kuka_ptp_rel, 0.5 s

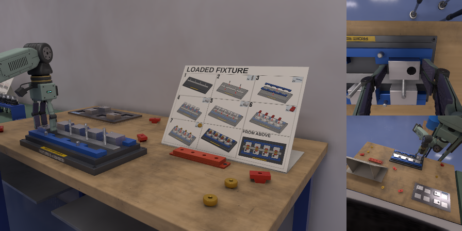R joints 94 97 -59 140 -62 103 -154, 472 -107 931, 0 0 -100, -42 91 0, 72. Torso joints 598. Base. Camera 448 -1133 1164, 44 87 -22, 89 -46 -2

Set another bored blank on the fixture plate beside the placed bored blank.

PTP_REL {A1 -9.86, A2 9.85, A3 3.15, A4 -6.99, A5 7.28, A6 -2.32, A7 6.28}
GRIP(76.7)
SET_torso({t1 -1.5})
